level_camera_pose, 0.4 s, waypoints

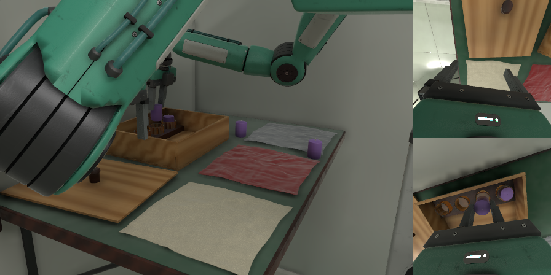R -158 255 1123, -15 98 10, 55 0 83, 37. L -163 219 653, 0 100 0, 56 0 83, 110. Base. Camera 371, 0 31 95, 100 -1 0
R460564531485598510555500583037 L459555413500600500556500583110 B500500500

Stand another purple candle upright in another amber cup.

R460568531485598510555500583035
